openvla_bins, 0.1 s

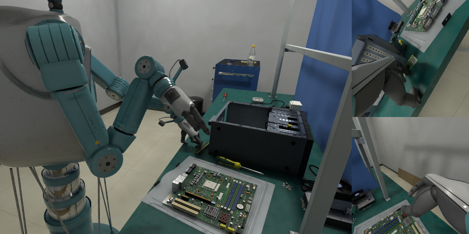R 76 27 574, 64 69 33, 12 34 -93, 19, tips 15 23 125, 15 70 126, 6 44 74. L 75 142 1027, 10 86 50, -83 -21 52, 25, tips 17 -21 106, 16 -77 109, 6 -44 74. Camera 495, 3 -93 -36

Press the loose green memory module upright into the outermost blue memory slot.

128 128 128 128 128 128 51 128 128 128 128 128 128 128 128 128 127 127 129 128 128 128 58 128 128 128 128 129 127 128 128 128
